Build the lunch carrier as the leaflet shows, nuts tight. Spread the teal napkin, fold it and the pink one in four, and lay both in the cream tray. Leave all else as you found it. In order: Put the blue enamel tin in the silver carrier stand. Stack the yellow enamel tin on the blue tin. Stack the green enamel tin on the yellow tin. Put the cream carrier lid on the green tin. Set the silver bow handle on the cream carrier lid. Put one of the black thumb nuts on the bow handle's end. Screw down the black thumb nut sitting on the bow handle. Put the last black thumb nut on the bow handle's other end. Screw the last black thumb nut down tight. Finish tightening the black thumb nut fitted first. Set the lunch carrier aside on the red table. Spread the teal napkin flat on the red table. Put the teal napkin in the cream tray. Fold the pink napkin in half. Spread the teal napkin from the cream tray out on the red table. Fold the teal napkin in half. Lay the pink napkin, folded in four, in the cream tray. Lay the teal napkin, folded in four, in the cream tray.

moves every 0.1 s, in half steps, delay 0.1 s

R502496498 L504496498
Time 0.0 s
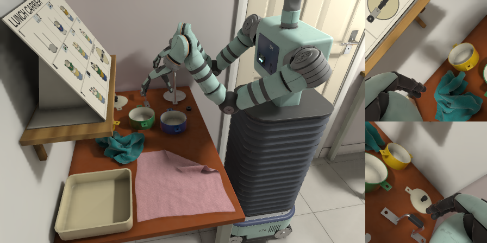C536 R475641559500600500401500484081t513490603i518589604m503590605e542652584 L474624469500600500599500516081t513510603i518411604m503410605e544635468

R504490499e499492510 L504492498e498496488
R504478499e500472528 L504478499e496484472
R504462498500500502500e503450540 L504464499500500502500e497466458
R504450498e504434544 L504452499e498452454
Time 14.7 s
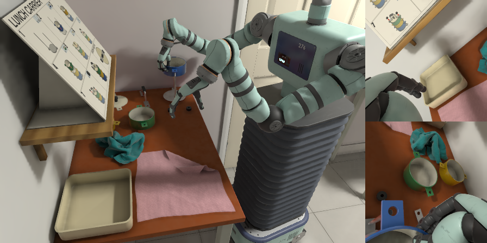C536 R477642556519596523431529434000t513534604i519544605m504547604e543628585 L501613421499600499592501539081t513510603i518411604m503410605e571625426

hold
R504500499500498498500
R504504499498496498500
R502504500
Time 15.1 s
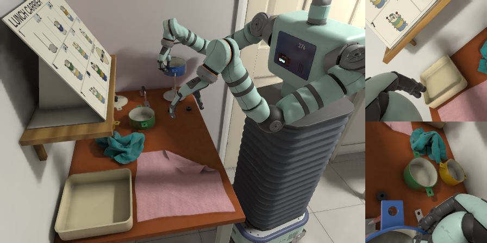C536 R478642556519596523431529433000t513534604i519544605m504547604e543628586 L501613421499600499592501539081t513510603i518411604m503410605e571625426

R502506500
R504508498e500512488
R504506498
R504502498
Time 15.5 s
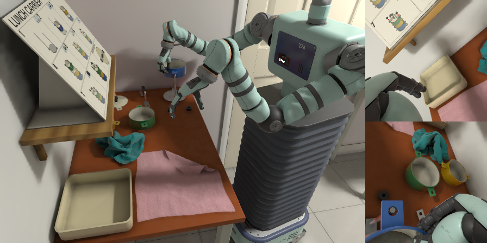C536 R478644557519596522432529432000t513534604i519544605m504547604e544630584 L501613421499600499592501539081t513510603i518411604m503410605e570625426

hold
hold
hold
R502514500
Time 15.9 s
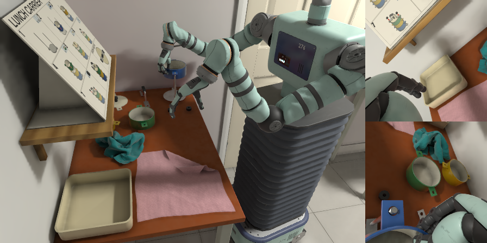C536 R478645556519596522432529432000t513534604i519544605m504547604e544631584 L501613421499600499592501539081t513510603i518411604m503410605e570625426

R502536500
R504552498
R504558498e518536469
R504560499e520534467
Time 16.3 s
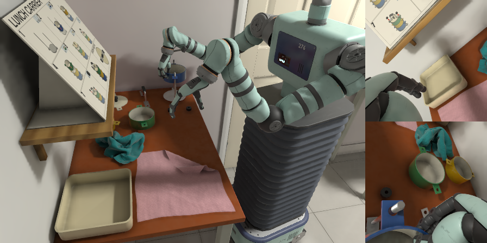C536 R478653556519596522432529432000t513534604i519544605m504547604e547635581 L501613421499600499592501539081t513510603i518411604m503410605e570625426

R502562498e519528473
R502562498e517524478
R504560498
R504550499
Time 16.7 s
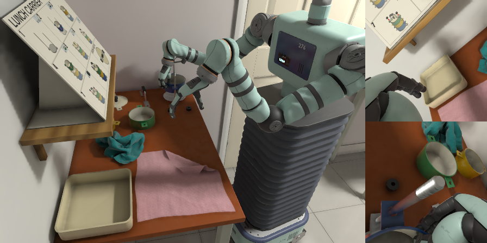C536 R478668556519596522432529432000t513534604i519544605m504547604e551642575 L501613421499600499592501539081t513510603i518411604m503410605e571625426

R502538500
R502524498t504515494m500496499
R504512498
R504502499
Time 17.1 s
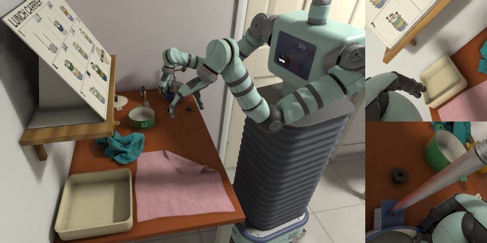C536 R478678556519596522432529432000t513534604i519544605m504547604e554645573 L501613421499600499592501539081t513510603i518411604m503410605e570625426

hold
R502496500
hold
hold
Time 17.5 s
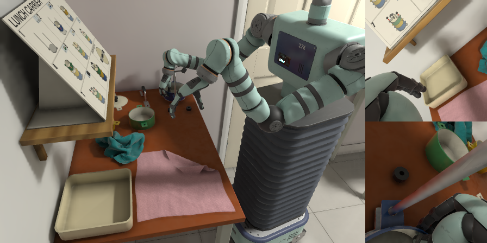C536 R478679557519596522432529432000t513534604i519543605m504547605e554645573 L501613421499600499592501539081t513510603i518411604m503410605e570625426

hold
R502496500500506500500t504523490i497483491m500494497
R500496500500510500500t505524489i497482491m500493497
R498496500500512500500
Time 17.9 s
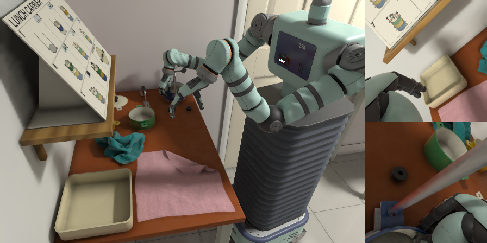C536 R478679557520596521430529434000t513534604i519543605m503546605e554645573 L501613421499600499592501539081t513510603i518411604m503410605e570625426

R496496501502516500500i498483491
R494496501502520500500t505525488
R492496501500524500500t506524488
R492494503500528500500
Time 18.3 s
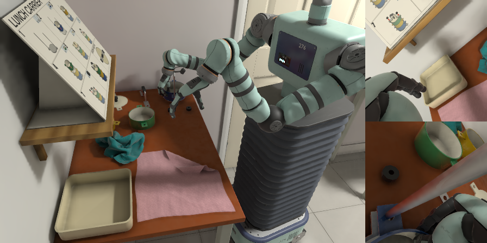C536 R476679557522596518422529444000t512533604i517542605m503546605e554645572 L501613421499600499592501539081t513510603i518411604m503410605e570625426

R490494503502532500500i499485492e496506484
R490494503502536502500e495506480
R493494505500536502500
R493494505500538500500
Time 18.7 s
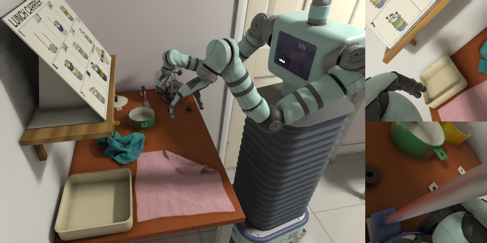C536 R474679558526596513411529465000t511533604i517541604m503547605e554646570 L501613421499600499592501539081t513510603i518411604m503410605e570625426

R495494507502538500500
R495496509502538500500t508526488i499488493m501491495
R497496508500538500500
R499494510500538500500
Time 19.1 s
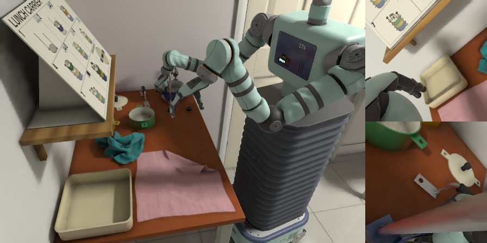C536 R473679559528596505405529491000t510533604i518539603m504549606e553647567 L501613421499600499592501539081t513510603i518411604m503410605e570625426

R501496510502538500500
R503496510502538500500
R505496509502538500500t511526488i498490495m500487494
R507496511502538498500
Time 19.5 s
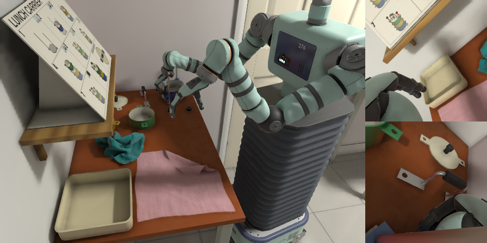C536 R473678561527596497406528518000t509535604i518539603m504551606e554648564 L501613420499600499592501539081t513510603i518411604m503410605e570625426

R509496511501538496500m500485493
R511496511501534496500t512522489m499483492
R513498508502532498500
R513498506502528498500
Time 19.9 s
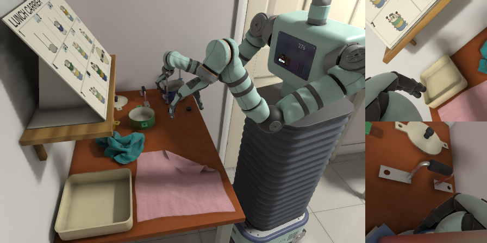C536 R473678562525596489413527541000t509536604i518541604m505552607e554649560 L500613421500600499592501539081t513510603i518411604m503410605e570625426

R513496506501524496500t513522489m500484492
R511496505501520496500t514522489m500485493
R510498503499518496500m500483492
R508498501499514496500m499482491
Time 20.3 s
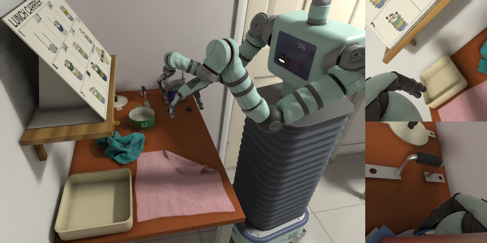C536 R475678563523596486421527555000t509536603i518540604m505553607e555651557 L501613421499600499592501539081t513510603i518411604m503410605e570625427

R508496501499508496500
Rt515521489
hold
R502498500499502494500
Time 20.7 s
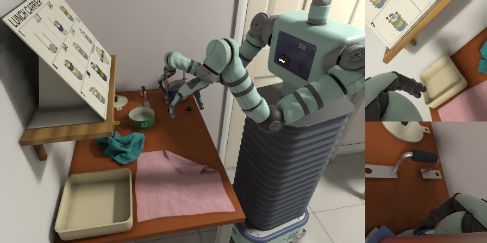C536 R475678564522596485424527559000t509536603i518541604m509551606e555651556 L501613421499600499592501539081t513510603i518411604m503410605e570625426

R502498500
Rt515522489m495483491
hold
hold
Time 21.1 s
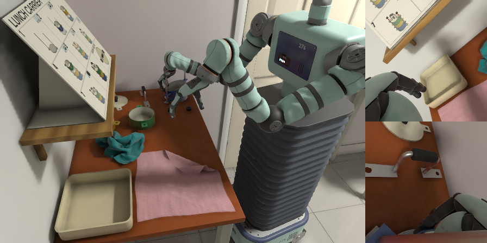C536 R475678564523596484424528559000t509536604i518540604m507551606e555651556 L501613421499600499592501539081t513510603i518411604m503410605e570625426

hold
R502496498502502498500
hold
Rt516524488i499490495
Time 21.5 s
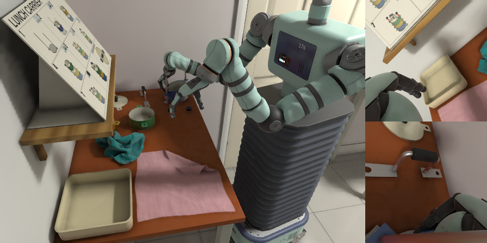C536 R475678564524596485424528559000t508535604i518540604m505550606e554651556 L501613421499600499592501539081t513510603i518411604m503410605e570625426

R504496498500498500500
R504496498500492500500
R502496498500484498500
R502496498500476498500i500491495
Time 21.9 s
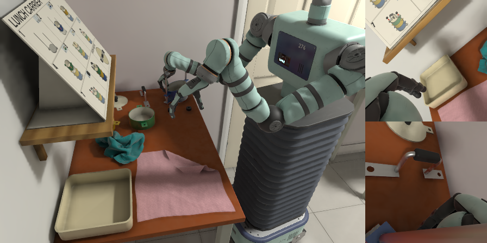C536 R475678564524596485422528555000t508535604i516540604m505550606e555651556 L501613421499600499592501539081t513510603i518411604m503410605e570625426

R502498498500472500500
R502498498500468500500
R504496499500466500500t517526487i502491496m500486492
R504496499500466500500
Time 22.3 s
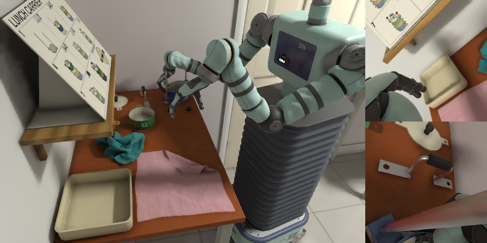C536 R475679564528596491411529536000t508534604i515541604m505548605e555650560 L501613421499600499592501539081t513510603i518411604m503410605e570625426

R502498498500466500500
R503498496500466500500i500489495m496486491
R504498498500468500500
R502500498500468500500
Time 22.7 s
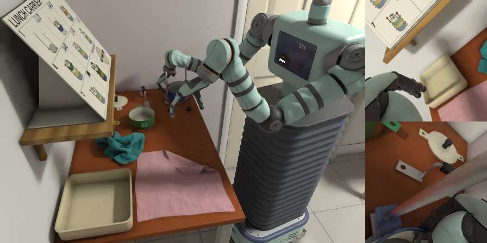C536 R475678564529596498405529515000t512534605i517542604m508546604e556649565 L501613421499600499592501539081t513510603i518411604m503410605e570625426

R502498498500474500500t512526487i499487494m498489494
R502498498500482500500
R502500498500490500500
R502500500500496500500i498486493m497489494
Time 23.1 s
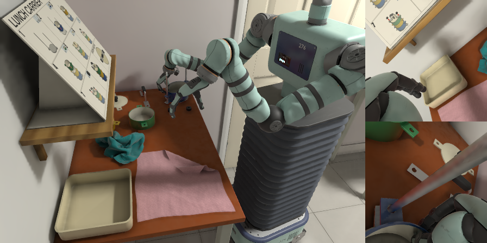C536 R475679564529596504404529495000t515533605i519542605m507545603e556648568 L501613421499600499592501539081t513510603i518411604m503410605e570625426

hold
hold
hold
Rt505515494i500492497m497493496
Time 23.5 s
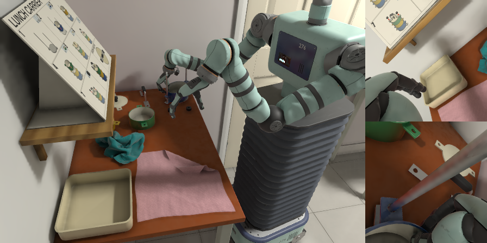C536 R475679564529596504404529494000t515533605i516542605m507544603e555648568 L501613421499600499592501539081t513510603i518411604m503410605e570625426

Rt501502500i500499500m500499500
Rt500499500i500501500m501501500
Rt500499500i501502500m502503501
R504498498t500499499i501503500m501503500
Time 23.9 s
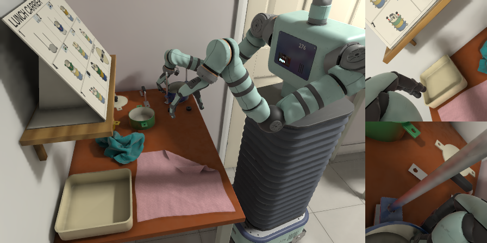C536 R475679564529596504405529494001t515530606i516543605m507544603e555648568 L501613421499600499592501539081t513510603i518411604m503410605e570625426

Rt501499499i500504500m501503500
Rt499492499i500510500m501510501
Ri500511500m498510501
Rt498493500i501510501
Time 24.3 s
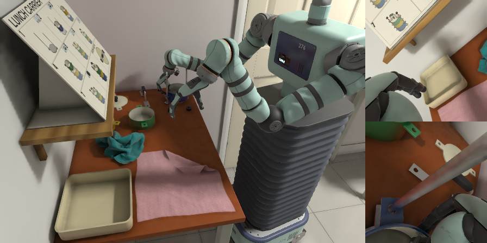C536 R475679564529596504405529494011t515527605i517548605m508552604e556648568 L501613421499600499592501539081t513510603i518411604m503410605e570625426

Rt498497500m497502501
hold
Rm498499500
hold
Rm499500500
hold
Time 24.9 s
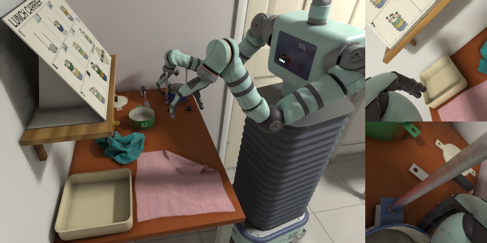C536 R475679564529596504404529494022t513522605i518556606m504556605e556648568 L501613421499600499592501539081t513510603i518411604m503410605e570625426

hold
R502494500e499494508 L504494499
R502484500e499484510 L504484499e503484477
R502470500e501470508 L504470499e505466461
R504458498498500502500e501456508 L506458499e509452459
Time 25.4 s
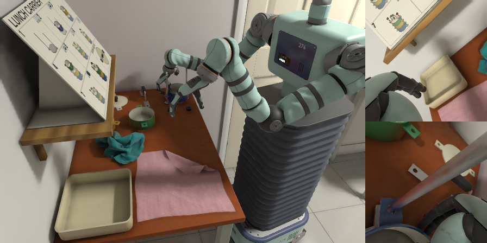C536 R475678564529596504404529494022t513522605i518556606m504556605e556646570 L501612421499600499592501539081t513510603i518411604m503410605e571623425

R504448499e501450508 L506450499e509442461
R504444499e497448506 L504446499e507438463
R502452500e497450504 L502452498e508442467
R502456500e498452502 L502456498e508444469
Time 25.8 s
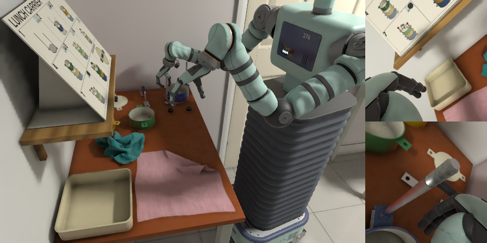C536 R475667564528596504404528494022t513522605i518556606m504556605e556636571 L501601421499600499592501539081t513510603i518411604m503410605e572611417

R502456498e498454502 L502456500e508444471
R502460498e498454502 L504460498e509448475
R504460499e498454502 L504462498e509448477
R504458499e498454502 L504460499e509446475
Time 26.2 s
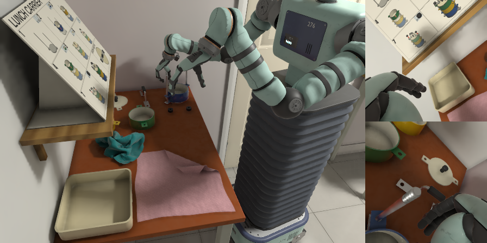C536 R475658564528596504404528494022t513522605i518556606m504556605e556626572 L501592421499600499592501539081t513510603i518411604m503410605e574599411

R502456500e498454502 L504456499e507446479
R502460500e498454502 L504460498e506452487
R502460498e498454502 L502460498e505456495
R504458498502500500500e499454504 L502460500e504456499
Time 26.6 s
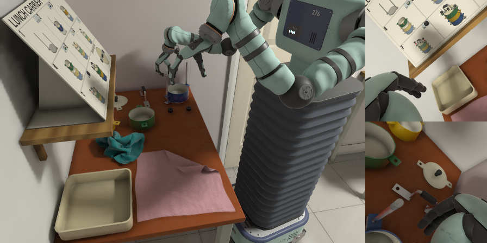C536 R475650564528596504404528494022t513522605i518556606m504556605e556617573 L501584421499600499592501539081t513510603i518411604m503410605e575587407

R504460499e499454504 L504462499e504458499
R504468499e501456504 L504470498e506464497
R504480498e499470506 L504480499e504476498
hold
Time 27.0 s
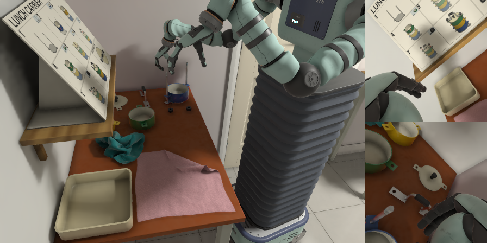C536 R475643564528596504404529494022t513522605i518556606m504556605e557607574 L501577421499600499592501539081t513510603i518411604m503410605e576578407

L504498498
R502494500
hold
hold
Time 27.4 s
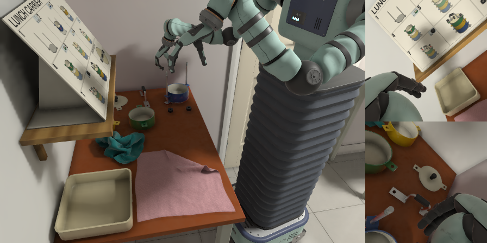C536 R475642564528596504404529494022t513522605i518556606m504556605e557605575 L501576421499600499592501539081t513510603i518411604m503410605e576577407

R513492490497496504500
R524490479493492509500
R536486467490486515500
R547484458488482520500
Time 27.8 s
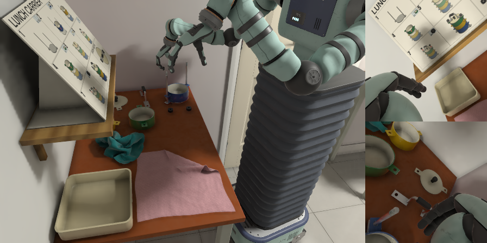C536 R477641562525597503404525491022t513522605i518556606m504556605e560607575 L501575421499600499592501539081t513510603i518411604m503410605e576577407

R552482451487480522500
R554482447485480522500
R556484449485480524500
R554484449485478524500
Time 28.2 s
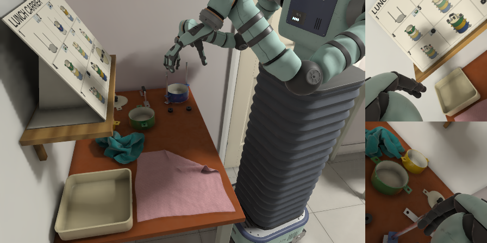C536 R487638551509599496404508475022t513522605i518556606m504556605e574612577 L501575421499600499592501539081t513510603i518411604m503410605e576577407

R554484449485478522500
R554484449485478522500e569512489
R554484449483478524500
R554484449483480524500
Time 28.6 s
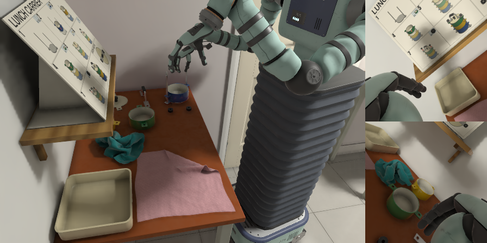C536 R499635540493599485409487460022t513522605i518556606m504556605e590615576 L501575421499600499592501539081t513510603i518411604m503410605e576577407

R554486449485480522500
R554486449485478522500
R554486449485478524500
R552486449485478524500e556492495
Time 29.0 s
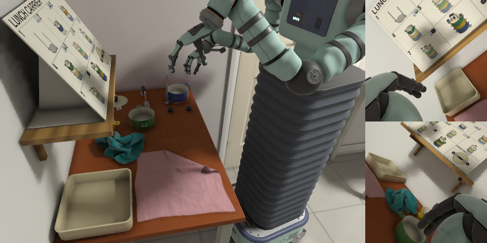C536 R510632528479593471421466449022t513522605i518556606m504556605e604615575 L501575421499600499592501539081t513510603i518411604m503410605e576577407

R552486451485478524500e550490498
R552486451485480524500
R554486449485480522500
R552486451485478522500
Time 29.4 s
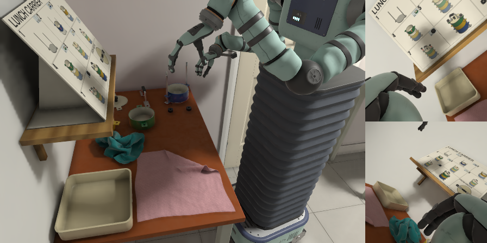C536 R521629517468584457438447443022t513522605i518556606m504556605e616613574 L501575421499600499592501539081t513510603i518411604m503410605e576577407

R549488453485478522500e520486518
R545488458487480522500e517492508
R534490467490486515500e510494503
R522492479493490511500
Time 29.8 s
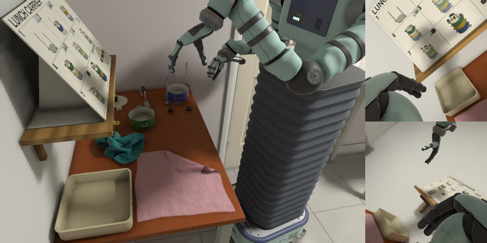C536 R531627506462573443457432441022t513522605i518556606m504556605e621610577 L501575421499600499592501539081t513510603i518411604m503410605e576577407

R513494490
R506498497
hold
hold
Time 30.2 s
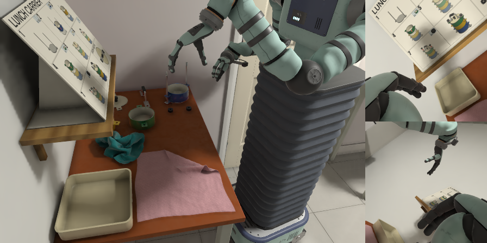C536 R534626503461569439462428442022t513522605i518556606m504556605e622610577 L501575421499600499592501539081t513510603i518411604m503410605e576577407

hold
hold
hold
R502498500
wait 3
R502502500e494502513 L502502500e499508504
R502512500e485508526 L502512500e499520508
R502524502e484518530 L502524500e497532508
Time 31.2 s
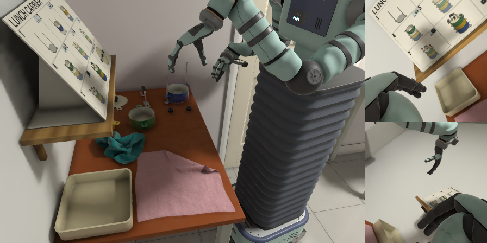C536 R534627503461569439463428441022t513522605i518556606m504556605e621610578 L501576420499600499592501539081t513510603i518411604m503410605e576578407

R502532502e484528530 L502532502e497544510
R502540500e483534526 L502540500e497552510
R502548500e485536522 L502548498e499556510
R502546500e488536516 L502546500e499554510
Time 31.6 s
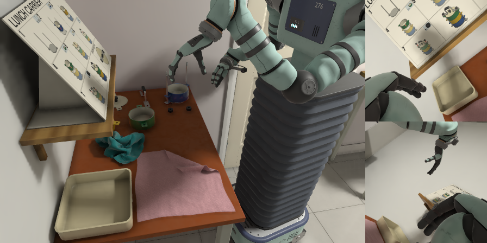C536 R534635504462570439462428441022t513522605i518556606m504556605e618615584 L501584421499600499592501539081t513510603i518411604m503410605e576587409

R502540500e492534513 L502540500e497548508
R504536499e491534511 L504536499e495546509
R504536499e491534511 L504536499e495548509
R502538500e493536509 L502538500e495550511
